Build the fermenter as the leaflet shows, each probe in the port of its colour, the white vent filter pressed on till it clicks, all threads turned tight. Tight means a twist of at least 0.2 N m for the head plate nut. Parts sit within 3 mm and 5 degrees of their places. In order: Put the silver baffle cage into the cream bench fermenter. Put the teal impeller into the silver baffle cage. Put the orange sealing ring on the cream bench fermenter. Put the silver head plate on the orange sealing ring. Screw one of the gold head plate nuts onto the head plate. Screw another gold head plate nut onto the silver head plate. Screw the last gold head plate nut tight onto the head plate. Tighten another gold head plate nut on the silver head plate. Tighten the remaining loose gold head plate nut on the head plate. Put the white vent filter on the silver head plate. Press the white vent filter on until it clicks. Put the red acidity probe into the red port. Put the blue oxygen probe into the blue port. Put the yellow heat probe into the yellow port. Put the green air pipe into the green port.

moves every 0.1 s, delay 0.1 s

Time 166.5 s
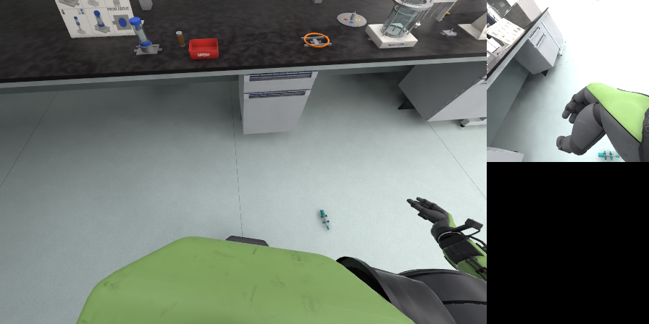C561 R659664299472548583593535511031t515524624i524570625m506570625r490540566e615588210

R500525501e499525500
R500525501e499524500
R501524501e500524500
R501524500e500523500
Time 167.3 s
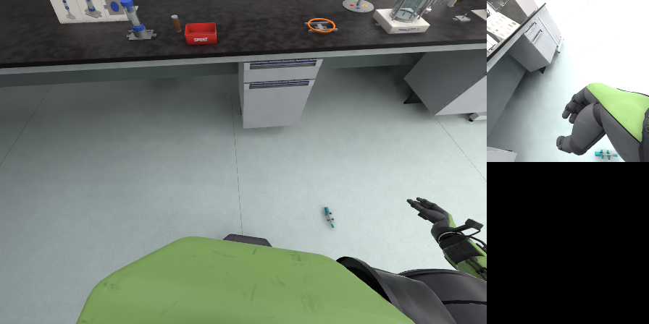C561 R659664299472548583593535511031t515524624i524570625m506570625r490540566e615588210

R500524500e499524500
R501524500e500524500
R501524501e500524500
R500525501e499525500
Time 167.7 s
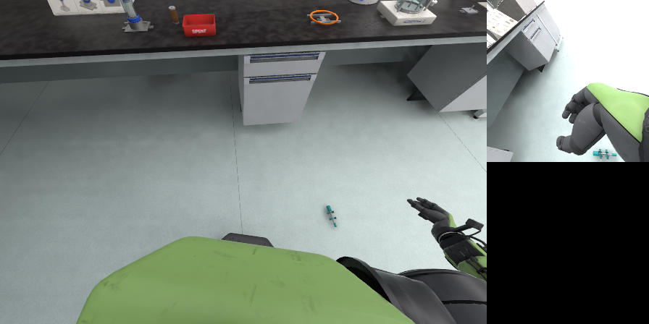C561 R659664299472548583593535511031t515524624i524570625m506570625r490540566e615588210

R500524501e500524500
R500521500e502520500
R500518500e504516500
R500514500e502513500
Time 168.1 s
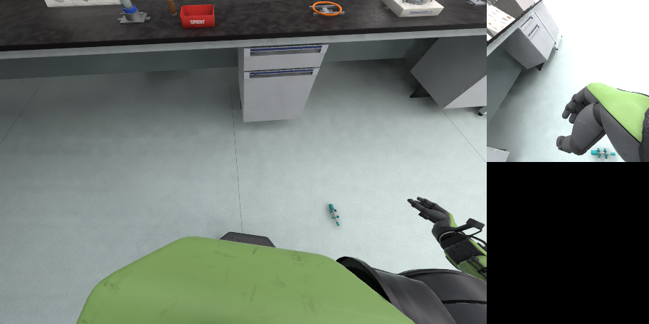C561 R659663300471548583593536511031t515524624i524570625m506570625r490540566e615587210

R500511500e501511500
R500507500e500507500
hold
hold
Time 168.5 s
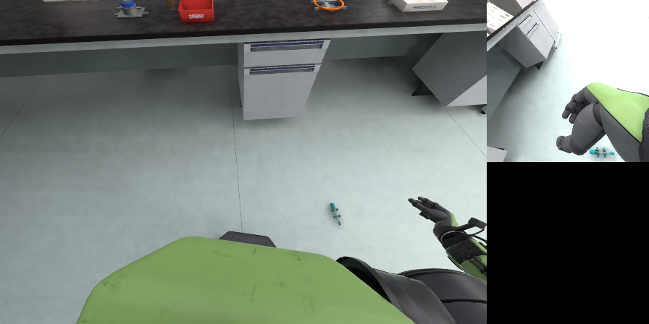C561 R659663300471548583593536511031t515524624i524570625m506570625r490540566e616587210

hold
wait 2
R500502500
R500505500e500505500
R500509500e500509500
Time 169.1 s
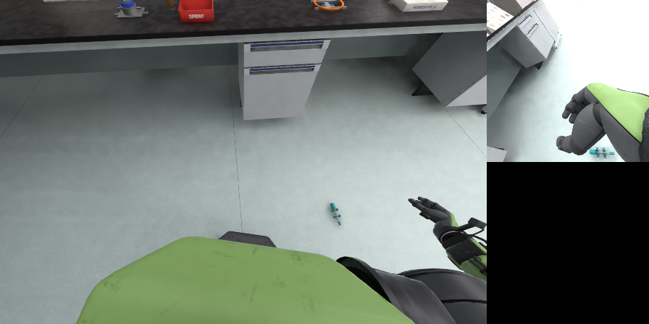C561 R659663300471548583593536511031t515524624i524570625m506570625r490540566e616588210

R500514500e501513500
R500517500e500518500
R500521500e499522500
R500525500e498526500
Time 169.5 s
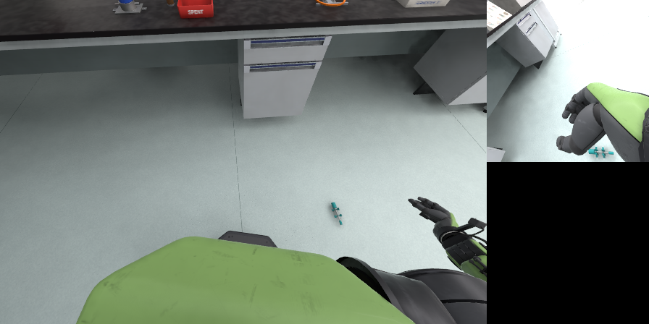C561 R659663299471548583593536511031t515524624i524570625m506570625r490540566e616588210

R500529500e496531500
R500529501e496531500
R500527501e497528500
R500524501e500524500
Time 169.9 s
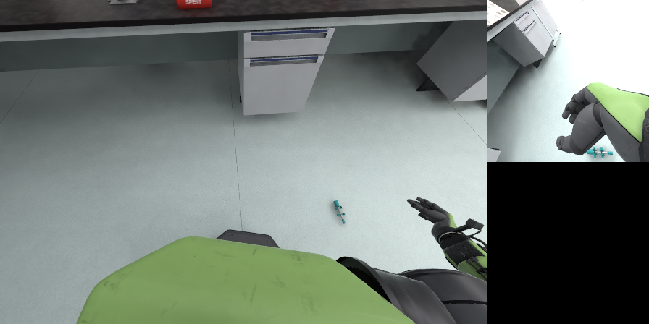C561 R659664299472548583593535511031t515524624i524570625m506570625r490540566e615589210

R500524501e500524500
R500524501e500524500
R500525501e499525500
R501524501e500524500
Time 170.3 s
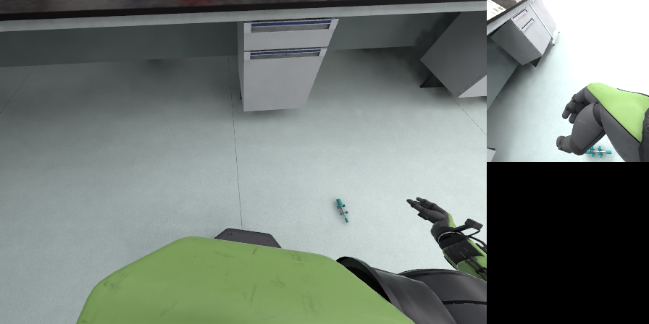C561 R659664299472548583593535511031t515524624i524570625m506570625r490540566e615589210

R501524500e500524500
R501524500e500524500
R500525501e499525500
R500525501e499525500
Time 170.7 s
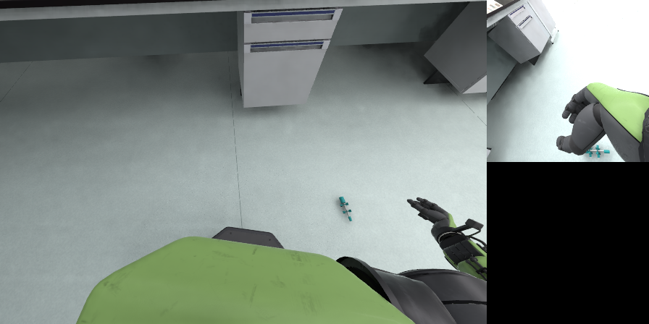C561 R659664299472548583593535511031t515524624i524570625m506570625r490540566e615589210

R500525501e499525500
R500524500e500524500
R500524501e500524500
R501525501e499525500
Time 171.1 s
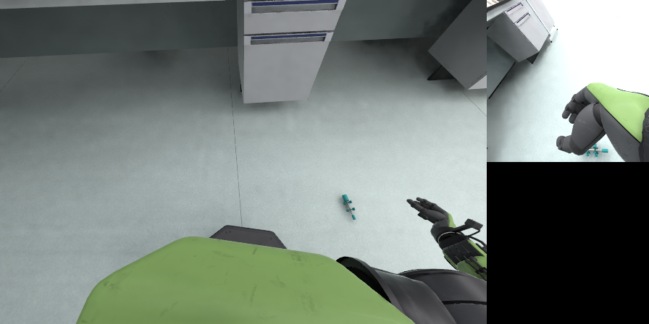C561 R659664299472548583593535511031t515524624i524570625m506570625r490540566e615589210

R501524501e499525500
R501524500e500524500
R500524501e500523500
R500525500e499525500
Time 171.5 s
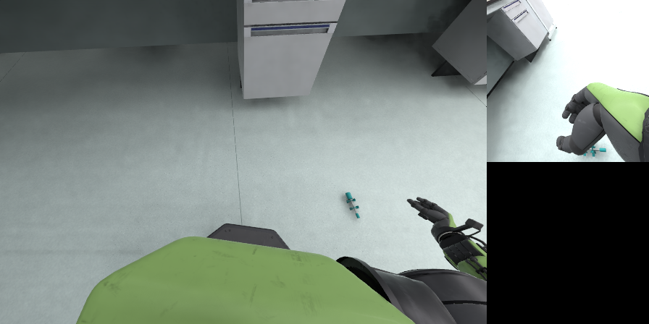C561 R659664300472548583593535511031t515524624i524570625m506570625r490540566e615589210

R500525501e499524500
R500524501e500524500
R500524501e500523500
R501521500e502521500
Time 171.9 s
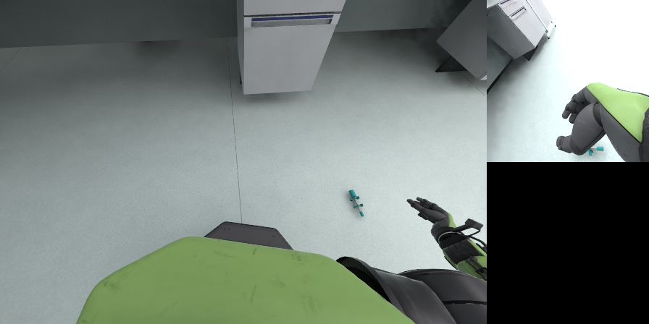C561 R659664300472548583593535511031t515524624i524570625m506570625r490540566e615589210

R501518500e504516500
R500514500e503512500
R500510500e500509500
R500504500
